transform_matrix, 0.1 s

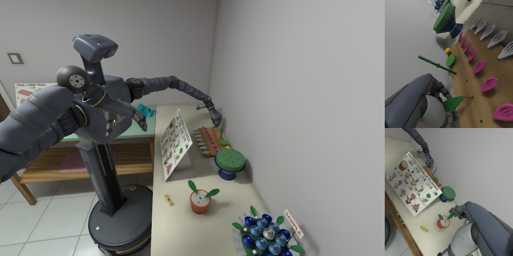R 360 -179 462, 0 0 -100, 57 82 0, 96, tips 15 -12 123, 21 106 124, 4 106 125, -13 107 122, -28 104 102. L 506 632 78, 23 16 -96, -73 68 -6, 12, tips 15 -27 124, 15 -64 125, 7 -43 71, -10 -40 63, -22 -40 57. Base. Camera 761 -564 802, -30 79 -53, 92 39 5
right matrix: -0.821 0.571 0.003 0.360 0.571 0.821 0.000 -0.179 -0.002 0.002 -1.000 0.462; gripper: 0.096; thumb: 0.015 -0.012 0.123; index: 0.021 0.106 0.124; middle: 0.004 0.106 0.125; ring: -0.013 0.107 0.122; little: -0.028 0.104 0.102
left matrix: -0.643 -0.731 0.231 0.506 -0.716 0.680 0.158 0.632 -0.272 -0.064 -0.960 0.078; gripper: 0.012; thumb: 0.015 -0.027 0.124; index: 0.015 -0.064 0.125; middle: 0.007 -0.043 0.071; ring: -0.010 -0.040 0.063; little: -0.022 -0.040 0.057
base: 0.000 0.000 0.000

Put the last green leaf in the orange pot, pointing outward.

left matrix: -0.643 -0.730 0.231 0.506 -0.716 0.680 0.158 0.632 -0.272 -0.064 -0.960 0.082; gripper: 0.000; thumb: 0.015 -0.030 0.123; index: 0.015 -0.061 0.125; little: -0.021 -0.040 0.056
